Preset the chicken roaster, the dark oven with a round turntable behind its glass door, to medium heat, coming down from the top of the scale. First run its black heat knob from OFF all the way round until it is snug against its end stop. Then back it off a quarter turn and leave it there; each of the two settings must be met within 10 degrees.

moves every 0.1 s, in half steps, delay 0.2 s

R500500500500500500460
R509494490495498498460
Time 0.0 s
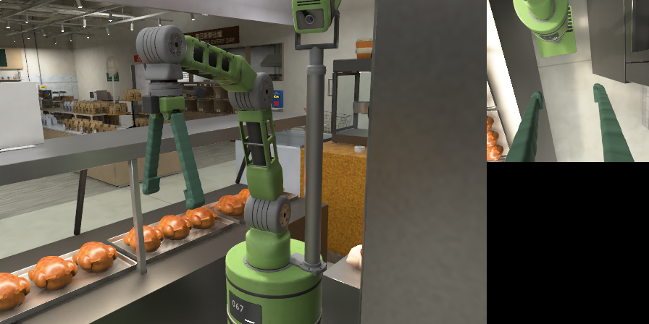C512 R459565452500600500574500433140e505510532

R520488476489494494460
R535478464481492491500
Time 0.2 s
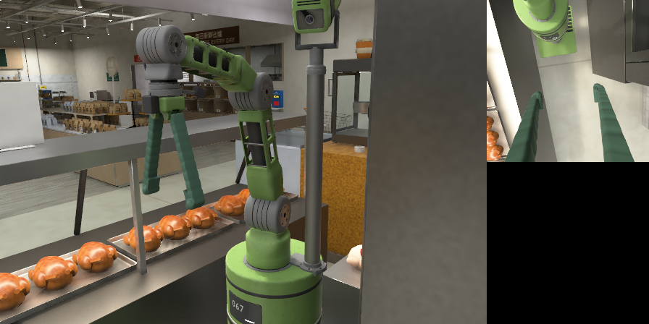C512 R459565452500600500574500433140e505510532

R547468448476488489460
R553462441470486486460
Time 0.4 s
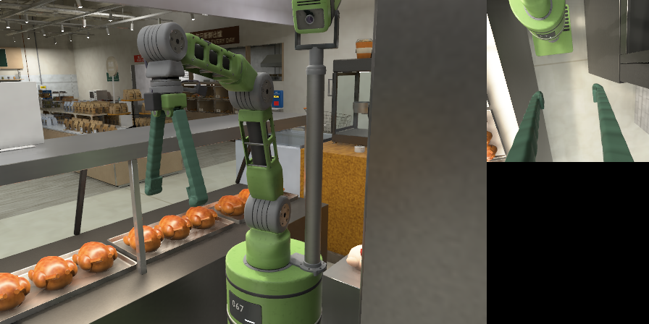C512 R462563448503600494576494435131e505510533

R554460438470486485460
R553460441470486485460
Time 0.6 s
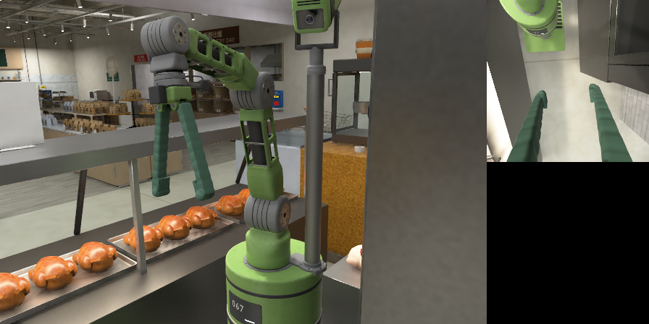C512 R466561444506599488578487439119e506510534

R554460438467486483500
R554462438467486483500
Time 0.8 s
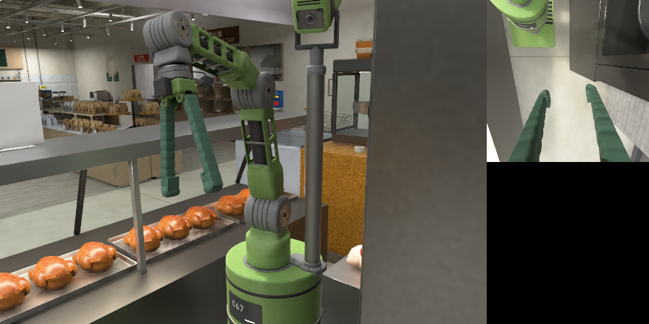C512 R474555435514596475580474447096e507509535

R554462438469486483500
R554460438469486483500
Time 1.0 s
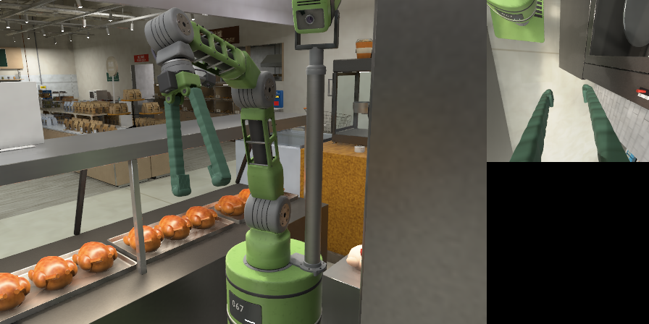C512 R480551429521591465581464455078e507509536

R554460438470488485500
R557458439468488485500
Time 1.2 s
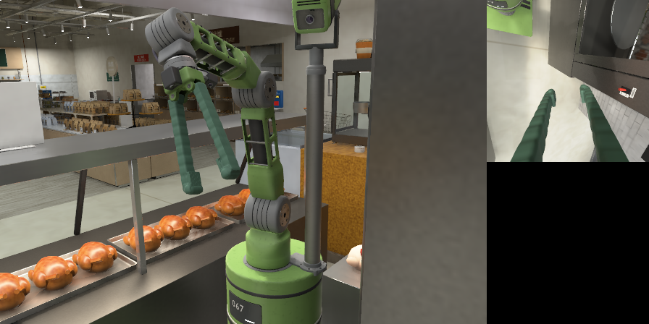C512 R485548424527587459581457461070e507509536

R556456437467486483500
R556456437469486483500
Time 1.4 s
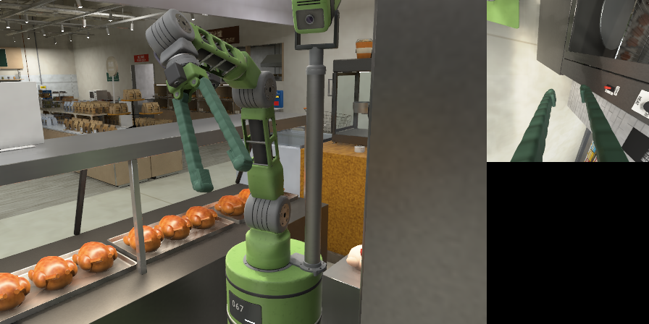C512 R492542415535579449580447473070e508509537

R555458436469486483500
R558458437467486483500
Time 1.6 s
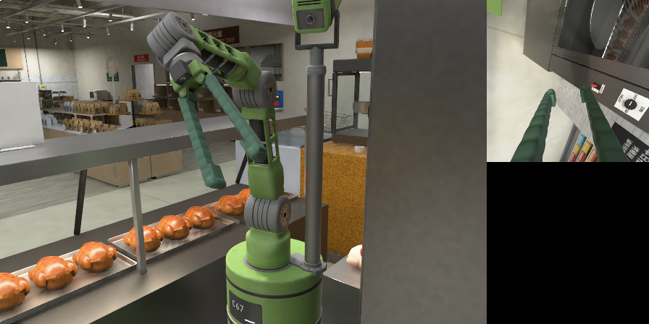C512 R499537408542570443578440484070e508509536

R556458437467488483500
R556456437469488483500
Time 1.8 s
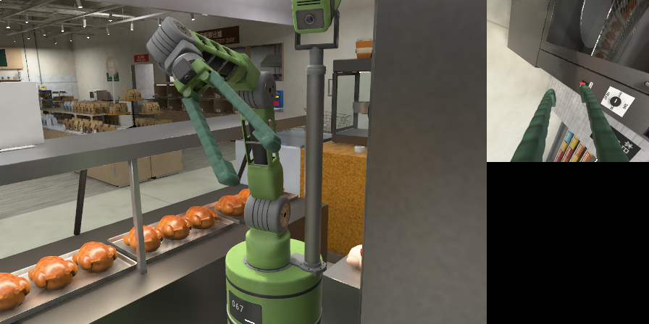C512 R505532401549561438575434495070e507509535

R556456437469488483500
R558458437467488483500
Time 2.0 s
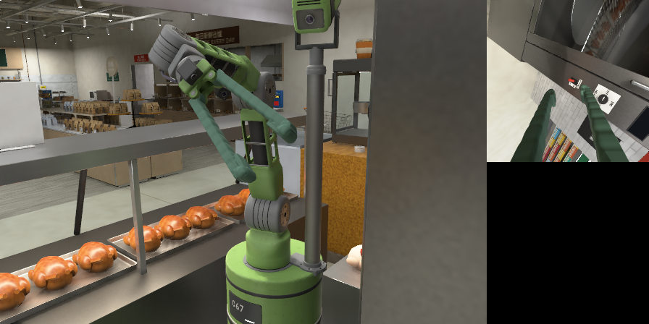C512 R511528394556550434571430506070e507510533

R558458437467490483500
R558458437469490483500
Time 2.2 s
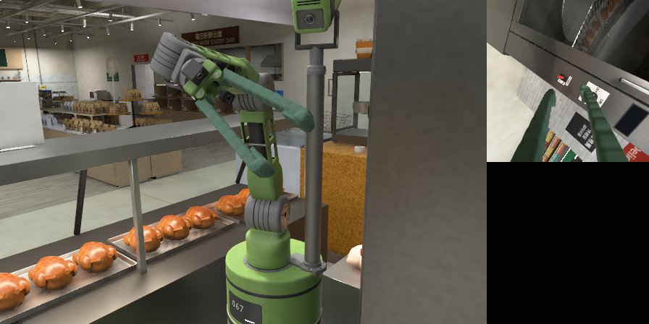C512 R518523387562539432566427517070e506510530

R559458434467490483500
R553462436470490485500
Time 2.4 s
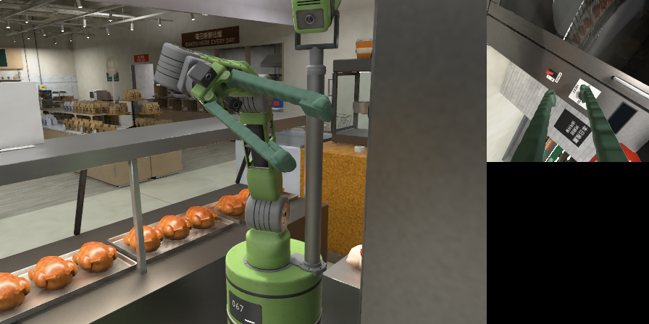C512 R524518381566528431561426529070e506511527

R547468446474492485500
R536476457477494488500
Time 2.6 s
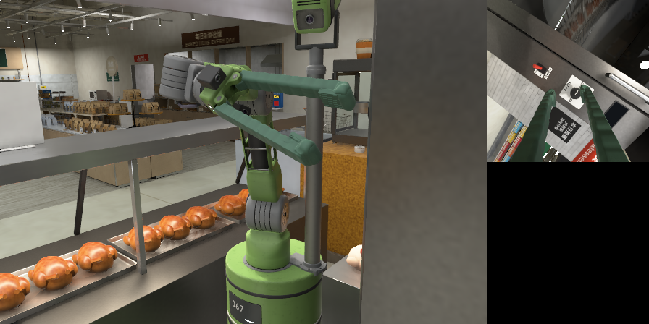C512 R529514375570519431557426537070e505513522

R528484469483496490500
R516490480491498493500
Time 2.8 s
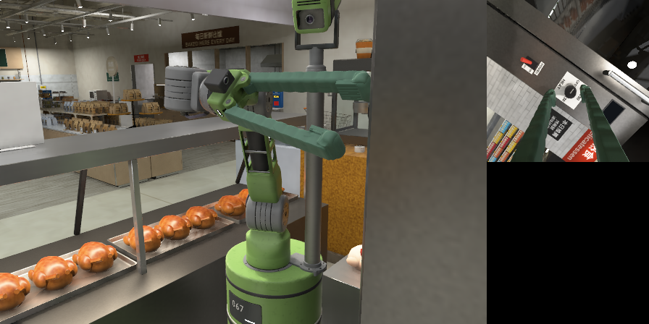C512 R536510368573507432551428547070e505515516

hold
hold
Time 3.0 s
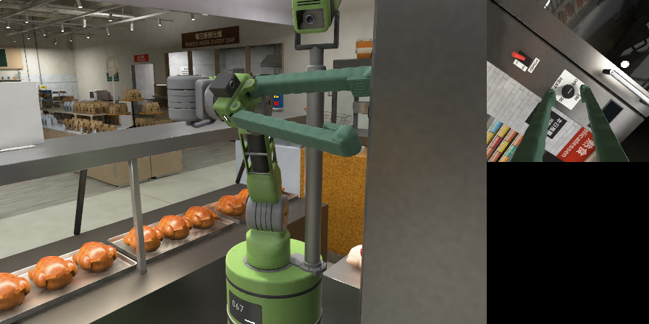C512 R538509365574501433548429552070e505516513

R501498502
hold
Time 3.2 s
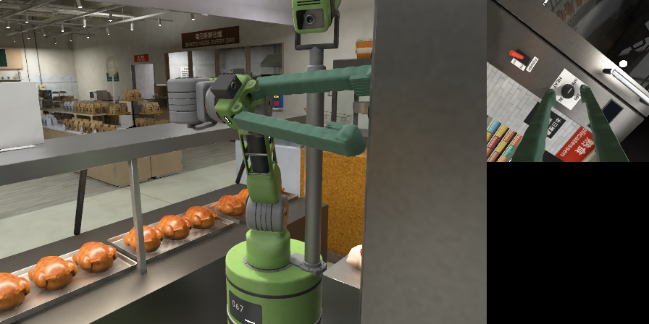C512 R538509364574500433547429552070e505517512

R503500497500500500460
R512500488498500501460
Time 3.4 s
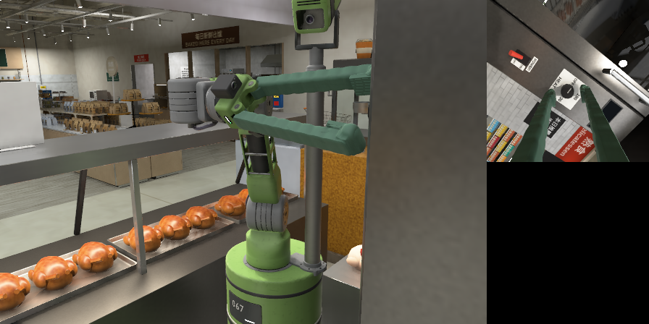C512 R539508364574500433547429552070e505517512

R520502481500500500460
R515502485
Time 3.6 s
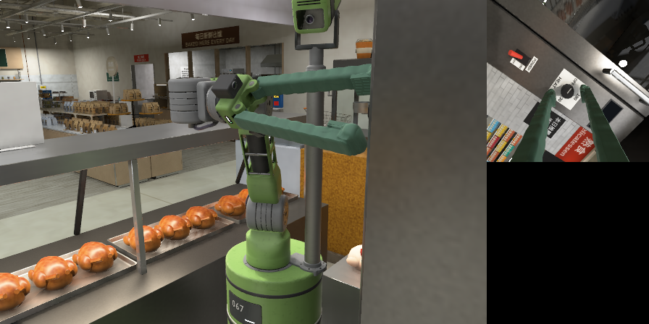C512 R539508364574500433547429552070e505517512

hold
R499500503498500501463
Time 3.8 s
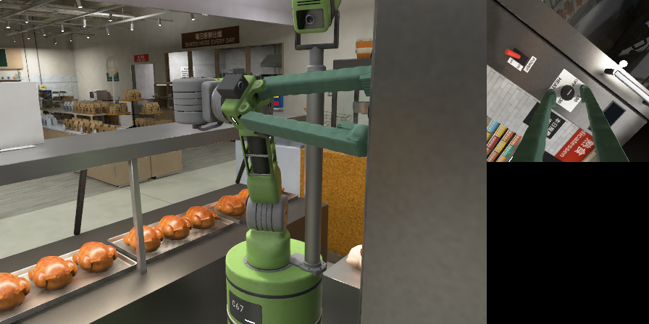C512 R542509362575500433547429552066e505518510

R500500500
hold
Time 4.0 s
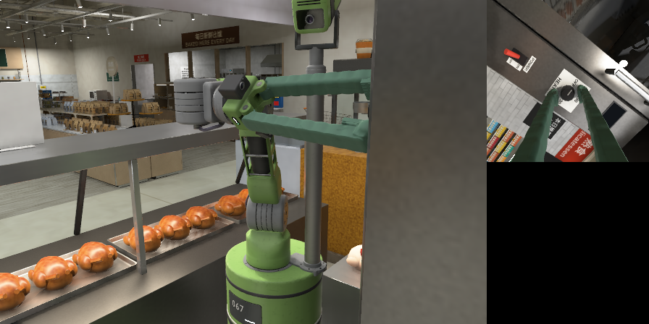C512 R542508362574500433547429553050e505518509

R502498499503500497500
R502498499513502486500
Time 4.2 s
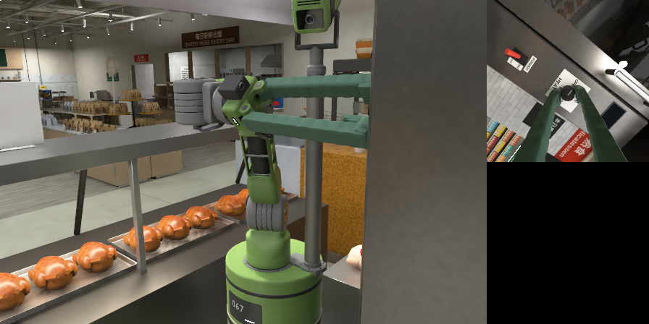C512 R541509362575500433547430553041e505518509

R502498499530502472500
R502498499553500452500
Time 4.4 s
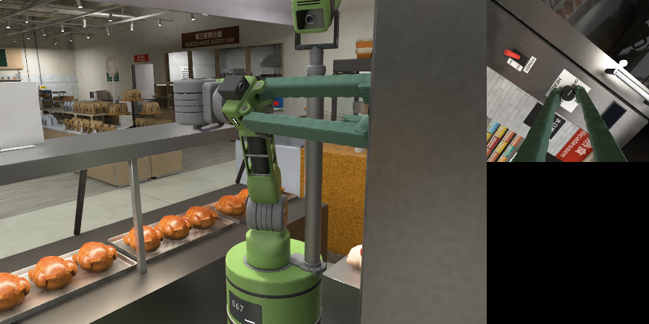C512 R541509362574500433546427551040e505518509

R502498499572500435500
R502498499580500427500
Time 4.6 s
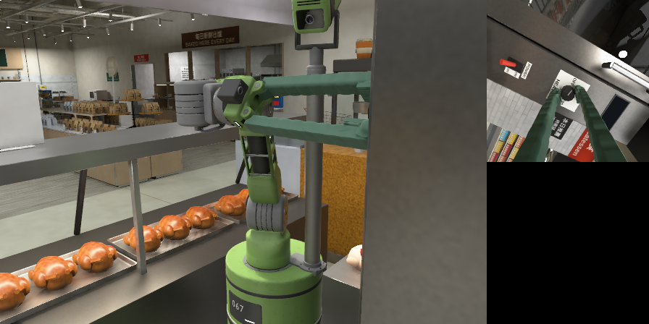C512 R541509362574500433539419544040e505518510

R502498499582500427500
R502498499580500427500
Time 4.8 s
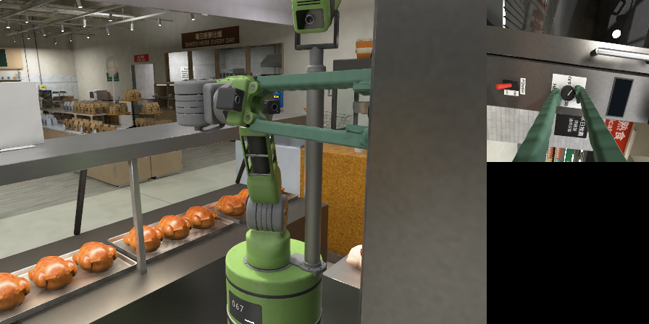C512 R541509362574500433517404520040e505518510

R502498499580500427500
R502498499582500427500
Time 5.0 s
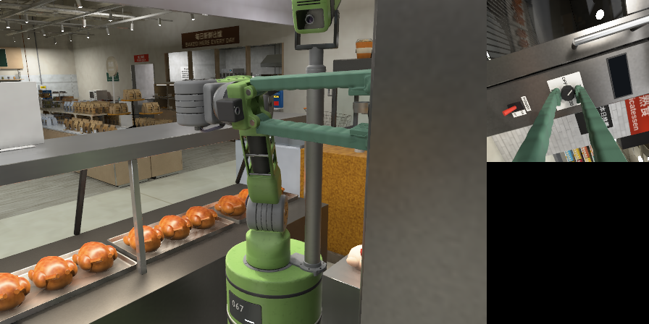C512 R541509362574500433483403481040e505518510

R502498499582500427500
R502496499580500427500
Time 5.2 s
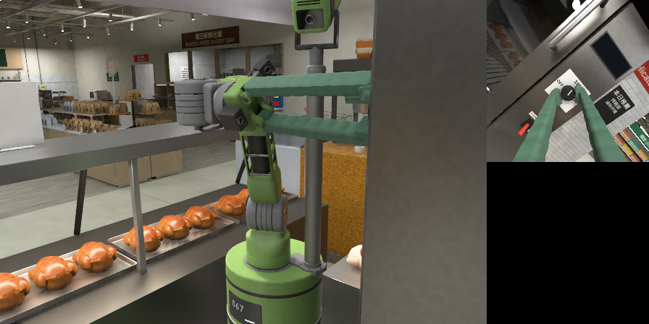C512 R541509362574500433458421454040e505518510

R502496499579500425500
R502496499581500425500
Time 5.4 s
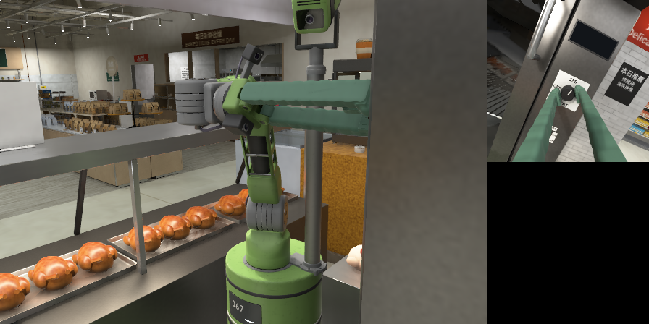C512 R541509362574500433441453435040e506517510

R501496497576500429500
R501496497564500441500
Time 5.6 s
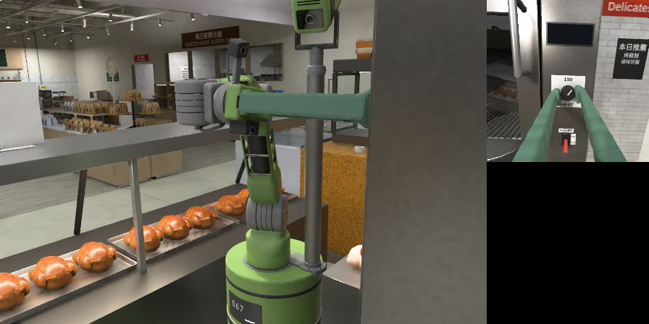C512 R542509362574500433433493426040e506518510

R501496497552500452500
R501496497539500464500
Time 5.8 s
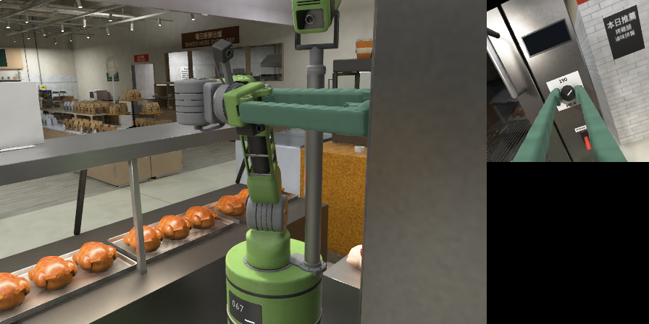C512 R542509362574500433436530429040e505518510

R501496497530500472500
R501496497521500478500
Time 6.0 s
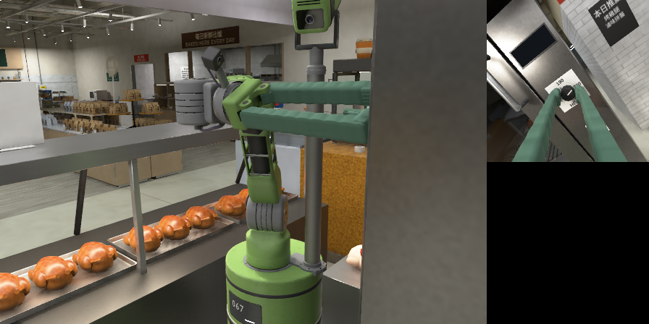C512 R542509362574500433441548435040e505518510

R501496497517500484500
R501496497515500485500
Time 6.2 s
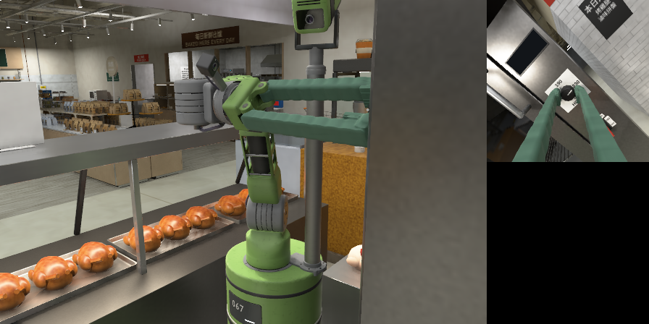C512 R542509362574500433448564443040e505518510

R501496497513500486500
R501498497513500486500
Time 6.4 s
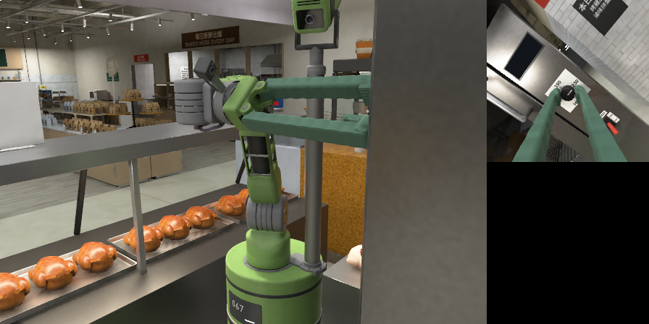C512 R542509362574500433452570447040e505518510

R500500500497500503500
hold
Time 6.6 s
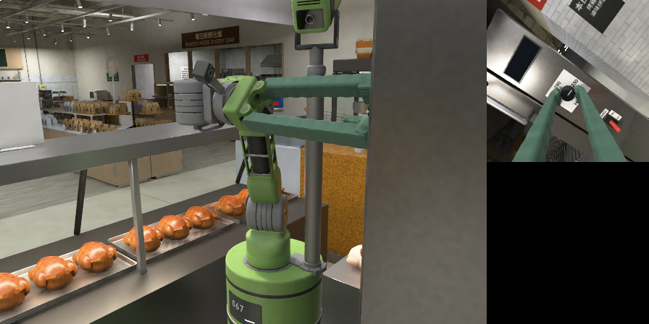C512 R542509362574500433454573449040e505518510

hold
hold
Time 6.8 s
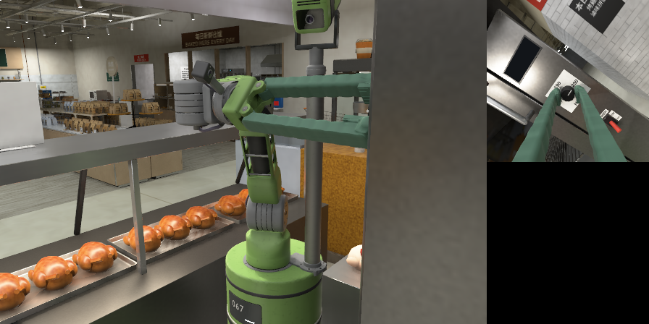C512 R541509362574500433453571448040e505518510

hold
R503502501485500515500
R503502501466500532500
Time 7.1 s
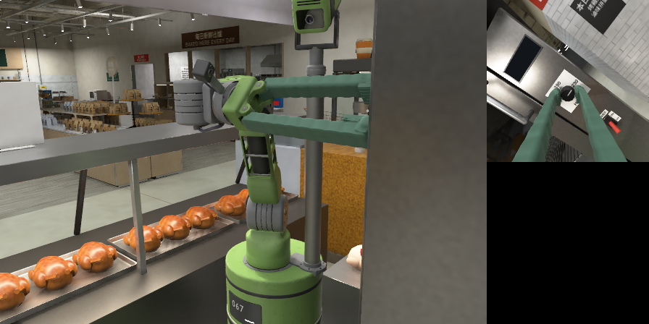C512 R541509362574500433453571448040e505518510

R503502501448500548500
R503502501432500561500
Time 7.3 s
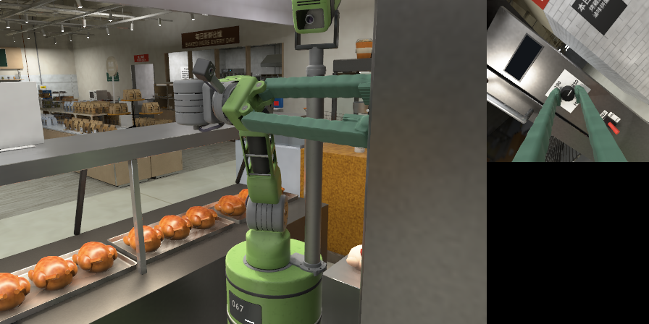C512 R541509362574500433452570447040e505518510

R502502499427500568500
R500502500427500568500
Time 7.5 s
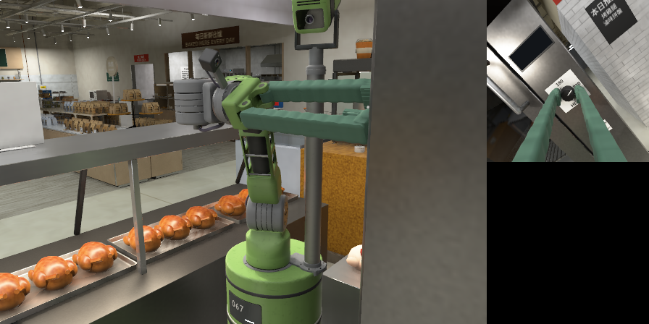C512 R541509362574500433443553437040e505518510

R500502500427500568500
R500502500428500565500
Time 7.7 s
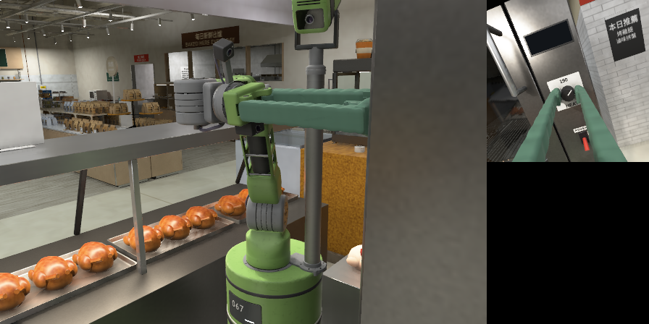C512 R541509362574500433434519427040e505518510

R500502500444500552500
R500502500463500535500
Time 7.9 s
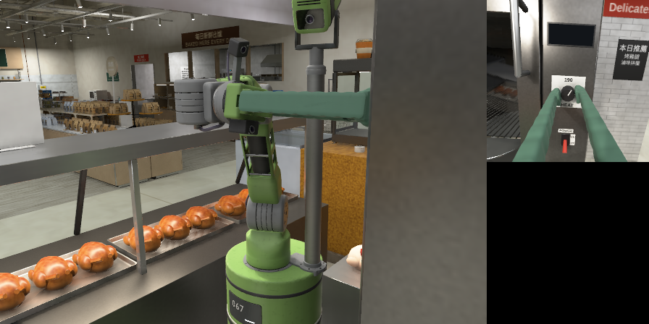C512 R542509362574500433436472429040e505518510

R500502500481500517500
hold
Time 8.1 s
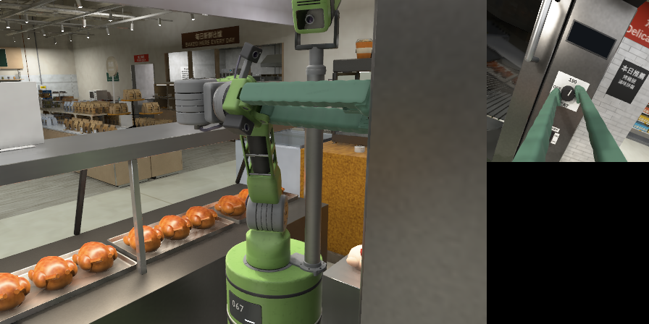C512 R542509362574500433444444439040e505518510

hold
R500502500500500500530
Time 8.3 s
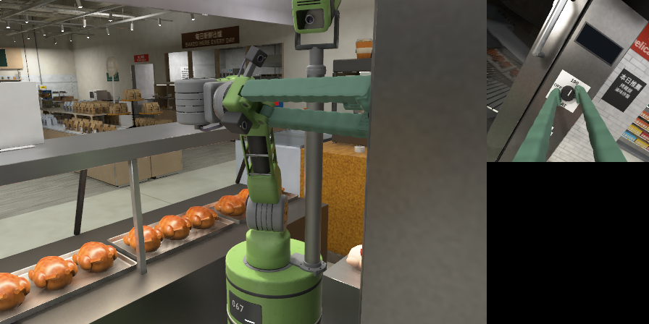C512 R542509362574500433449435444040e505518510

hold
hold
R500502500502500499500
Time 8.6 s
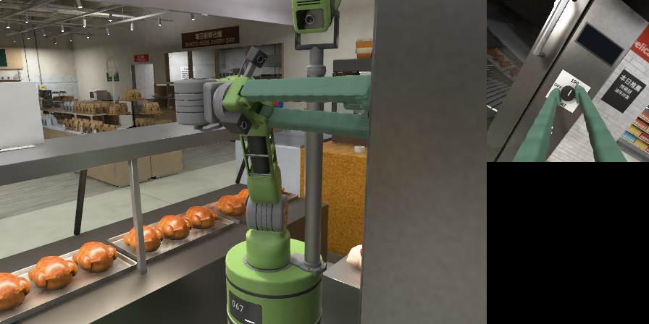C512 R542509362574500433449435444039e505518510

hold
hold
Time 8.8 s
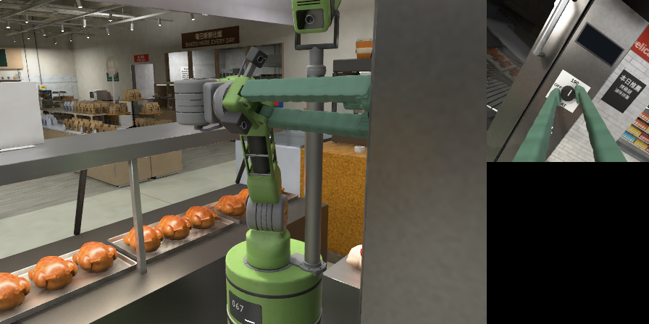C512 R542509362574500433449435444040e505518510

R500498500
hold
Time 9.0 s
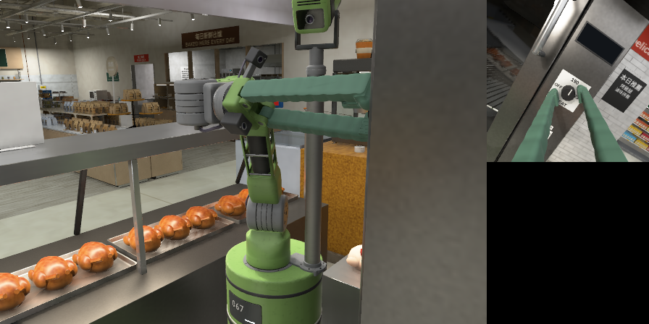C512 R542509362574500433449435443053e505518510

R498500501
R489500509
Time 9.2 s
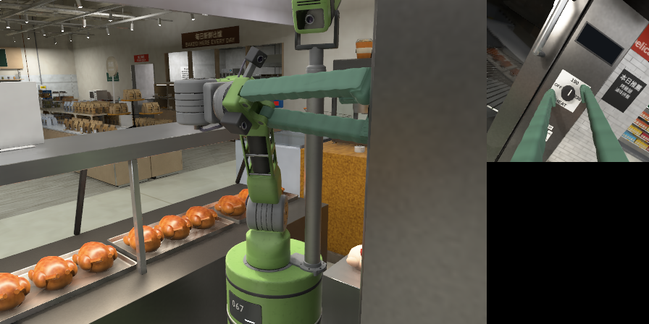C512 R542509362574500433449435443070e505518510

R475500523
R460498539
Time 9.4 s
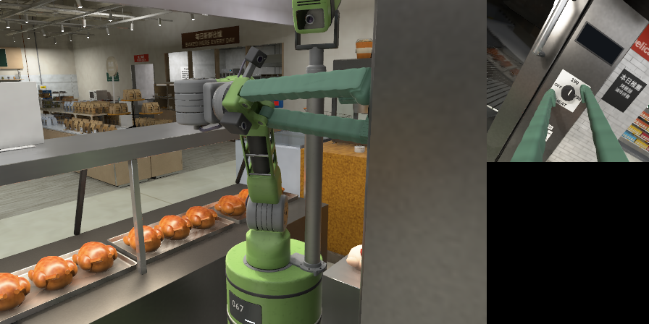C512 R541509362574500433449435443070e505518510

R448498548
R445500549
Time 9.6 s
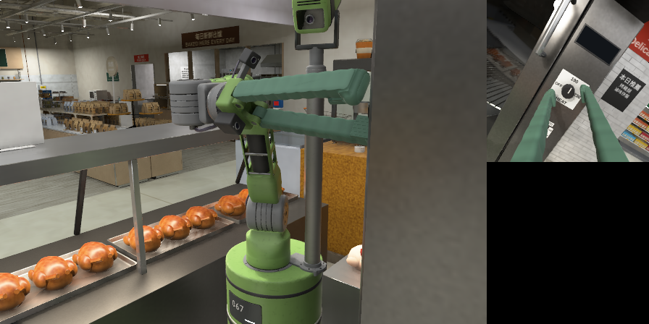C512 R538509365574500433449435444070e505517512

R446500547
R458500539
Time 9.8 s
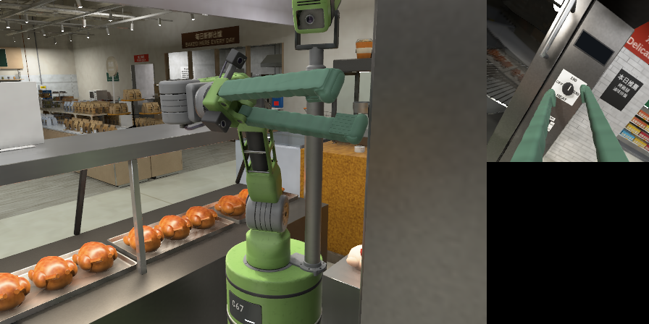C512 R532509371574500433449435444070e504515516

R470500528
R486502513
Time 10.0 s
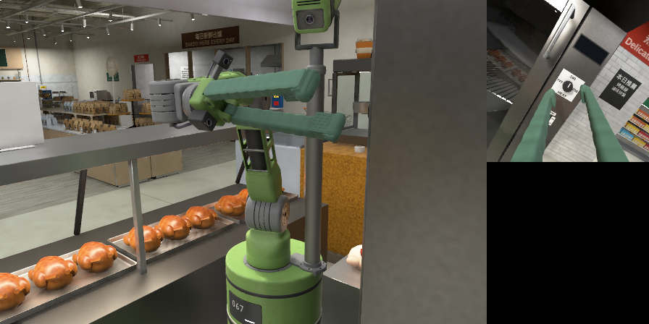C512 R526509376574500433449435444070e503514519

hold
R500500500
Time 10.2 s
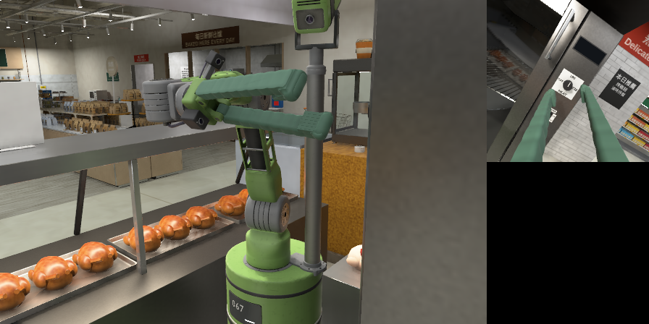C512 R524509378574500433449435444070e502513521

hold
hold
hold
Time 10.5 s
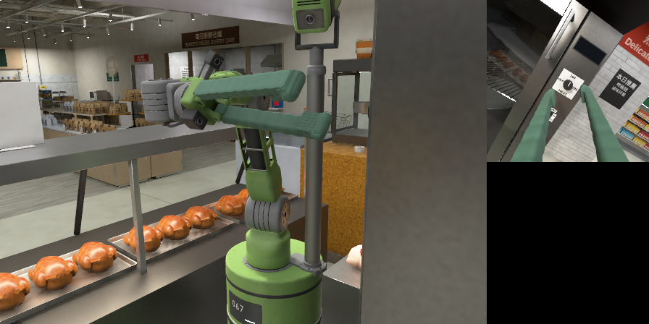C512 R523509378574500433449435443070e502513521

hold
hold
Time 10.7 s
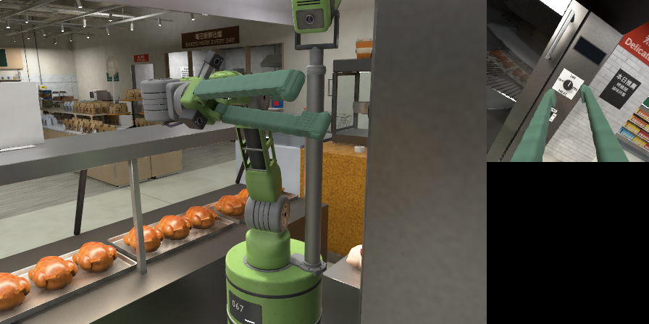C512 R523509379574500433449435443070e502513521

hold
hold
